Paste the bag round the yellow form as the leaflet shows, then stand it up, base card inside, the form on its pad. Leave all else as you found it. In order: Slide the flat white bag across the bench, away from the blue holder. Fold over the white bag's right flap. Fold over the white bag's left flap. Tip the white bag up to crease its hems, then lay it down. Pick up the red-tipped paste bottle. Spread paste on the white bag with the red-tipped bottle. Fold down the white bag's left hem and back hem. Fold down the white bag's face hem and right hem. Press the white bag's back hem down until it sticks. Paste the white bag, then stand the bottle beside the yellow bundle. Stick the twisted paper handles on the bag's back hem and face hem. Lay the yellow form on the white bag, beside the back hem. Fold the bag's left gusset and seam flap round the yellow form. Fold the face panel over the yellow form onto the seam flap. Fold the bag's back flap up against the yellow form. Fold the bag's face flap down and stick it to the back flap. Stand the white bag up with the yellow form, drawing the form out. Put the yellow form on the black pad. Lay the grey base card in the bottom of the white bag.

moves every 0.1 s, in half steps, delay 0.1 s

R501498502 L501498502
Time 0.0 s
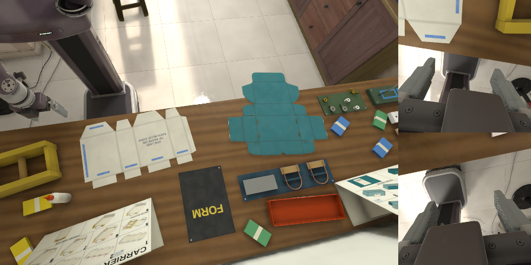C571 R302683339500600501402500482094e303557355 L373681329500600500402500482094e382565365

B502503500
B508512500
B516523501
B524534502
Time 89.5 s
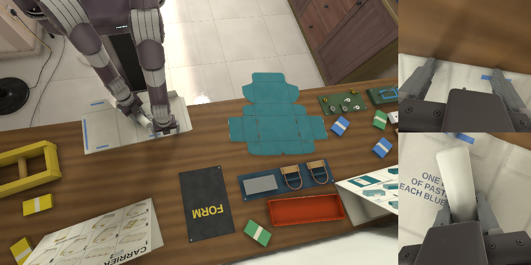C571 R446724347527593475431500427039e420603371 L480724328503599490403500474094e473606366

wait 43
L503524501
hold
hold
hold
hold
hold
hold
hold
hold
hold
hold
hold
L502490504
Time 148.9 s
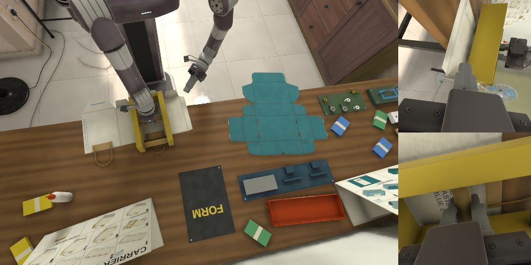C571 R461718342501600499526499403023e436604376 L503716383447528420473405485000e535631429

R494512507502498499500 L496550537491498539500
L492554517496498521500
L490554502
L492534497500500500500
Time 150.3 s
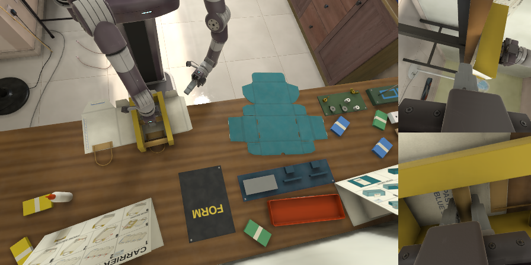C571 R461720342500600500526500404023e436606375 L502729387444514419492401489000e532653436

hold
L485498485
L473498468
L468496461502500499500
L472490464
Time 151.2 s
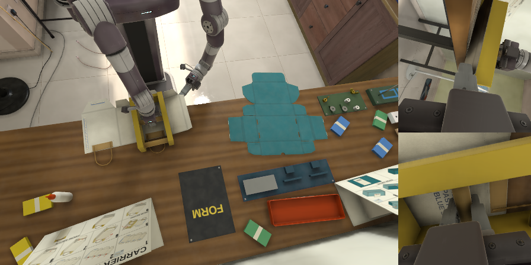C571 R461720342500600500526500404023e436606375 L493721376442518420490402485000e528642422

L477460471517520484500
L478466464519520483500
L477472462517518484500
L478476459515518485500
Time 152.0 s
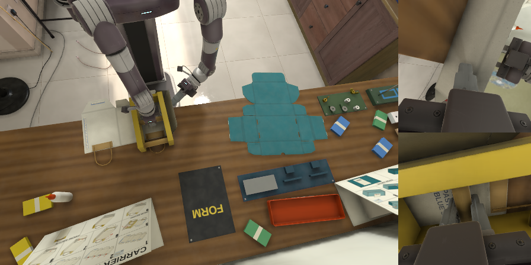C571 R461720342500600500526500403023e436606375 L484710359432548445463412470000e517614403

L486476473
L493464490
L496460500500500500500
L494464501
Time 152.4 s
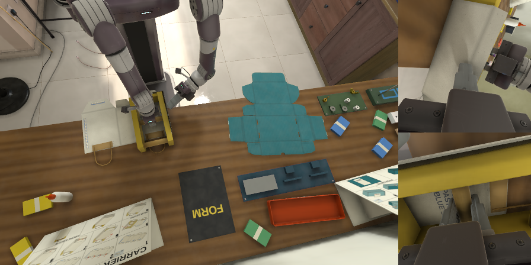C571 R461720342500600500526500404023e436606375 L483703355431550447460414470000e514607401

L487476499
L479488496
L476498495
L474506496
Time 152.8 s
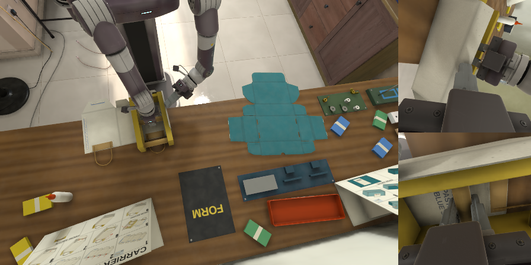C571 R461720342500600500526500404023e436606375 L479701353431550448460414470000e511604400

L480512498
L486512497
L491508499
hold
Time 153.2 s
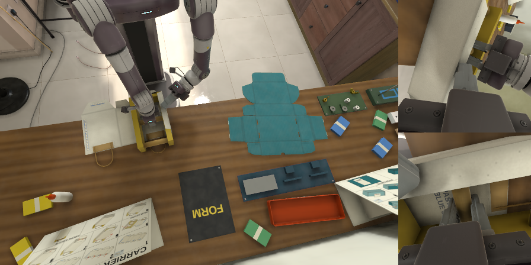C571 R460720342500600500526500404023e436606375 L476703353431550447460413470000e509607399

hold
hold
R498500501499500498527 L498480501
R498494501 L499460503e493466514
R497462503e497498499 L502452504e497458514
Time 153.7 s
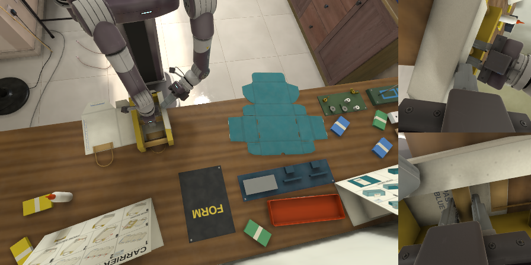C571 R461720342501600500526500404051e436605375 L476700353431550447460413469000e509603400

R495426504 L508456509
R491410504 L533474527
R477416501497504499500 L558494545
R439444496481524486500 L576506555
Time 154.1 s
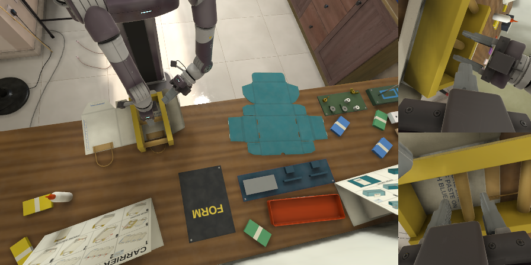C571 R459705342502600499526499403050e432591379 L482693357431550447460414470000e515598404

R399476493465544474500 L580512559
R375494493459554470500 L579516562
R368500492461556471500 L572520561498500501500
R366502492465554469500 L552532556493492505500
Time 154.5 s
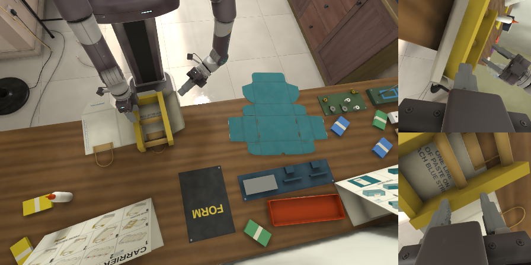C571 R438700341514595471491472404050e415581383 L499696370431550447460413470000e530601414

R366504492471552467500 L528546549490486511500
R380506495485538456500 L501552539487482514500
R398506500500520444500 L482550529487480514500
R400504506503510431500 L475552528484480513500
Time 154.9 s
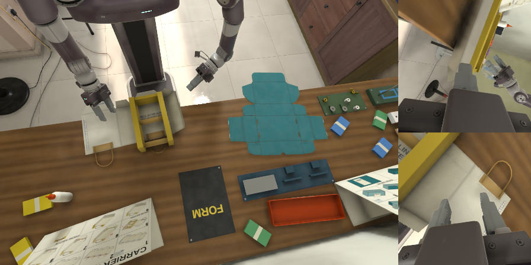C571 R412701340529582451452467418050e390586378 L504706379433538436472408474000e536618422

R396502506499508422500 L473556529483478516500
R394508513494504424500e303600487 L476546526486482513500
R399520524486496436500e321614505 L488520514493490505500
R408534535483490451500 L497504503
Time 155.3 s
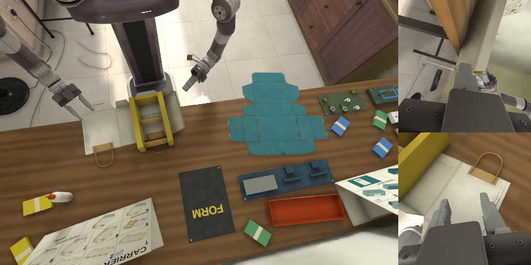C571 R391702342565554447439496421050e350605377 L499717385439524425485403482000e536634428

R415546545481486460500
R423552548478486468500
R426558551478484470500
R441560541483486477500
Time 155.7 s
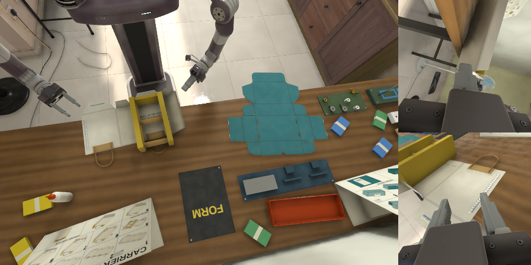C571 R373712352583523448447502415050e333635392 L499717385440524424484403481000e536634428

R464564527487492486500
R487566510492498492500
R502566499497500499500e549598533
R507552497
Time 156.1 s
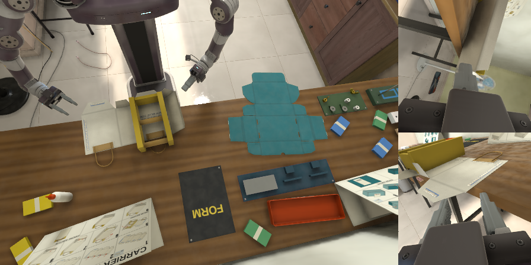C571 R366726357587509452452501412050e339660401 L499717385440525424484403481000e536634428

R506526498
hold
hold
hold
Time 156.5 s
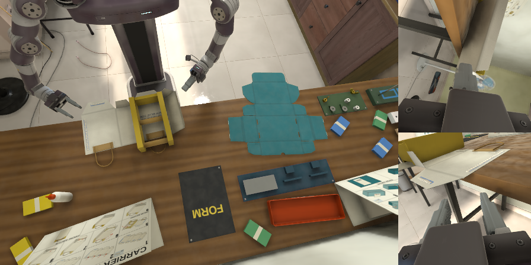C571 R367731357587510452452501412050e342664403 L499717385439524424484403481000e536634428

hold
hold
R502498499 L503500503
hold
hold
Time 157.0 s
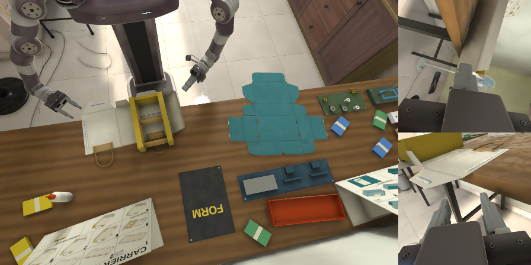C571 R367731356587511452452500412050e342664402 L499717385439524424484403481000e536634428

hold
R501498502500500500460 L490502487
R504498498500500500460 L479504472
R518498490500500500460 L475504467
R532498484500500500485 L474504470500502500500
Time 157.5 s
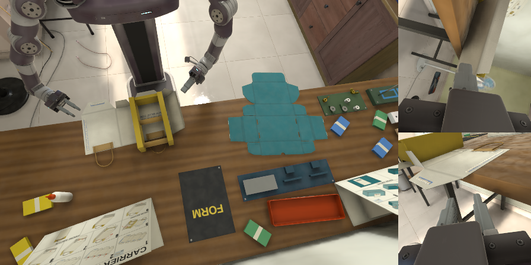C571 R368731356587511452452500413002e342663401 L496718381439524424484403481000e532635423

R540498481 L476502469
R540496481 L476498469502502499500
R540496483 L475486472510506493500
R539490483 L474472474516514487500
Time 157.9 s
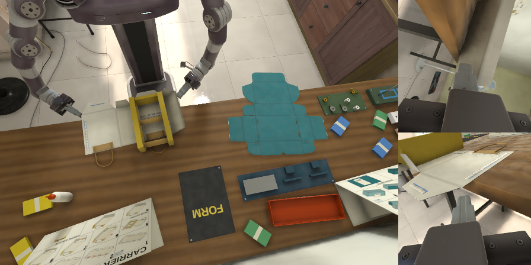C571 R376731351587511452452501412000e345661396 L491718373438526426483404480000e526632415

R528462490 L470468480518518481500
R520432496e477416457 L464468483520522481500
R522416499 L458472488517522484500
R530412498499498503500 L457478490512520486500
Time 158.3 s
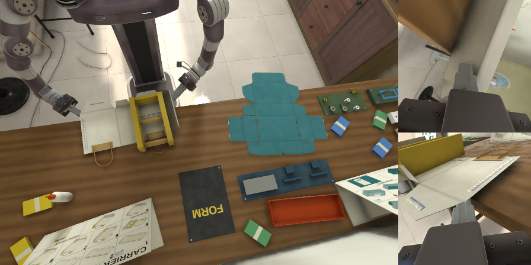C571 R382721349587511451451500413000e342645387 L483711368433545440467410470000e519615406

R535418496502494506500 L474488496506512493500
R541418493502492506500 L493494499
R548420495503492507500 L501498502500502500500
R552424495504490509500
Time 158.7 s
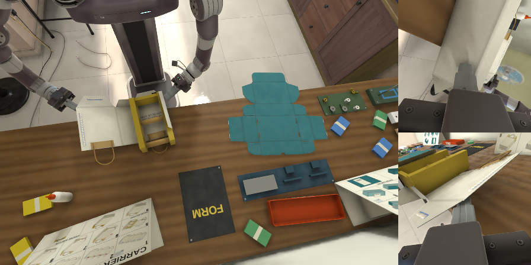C571 R390703347588516455454500411000e344623379 L478709367432550447461414469000e515612403

R557430495504490509500 L501498502
R563436495505490511500
R567440495505490511500
R573446497505490511500
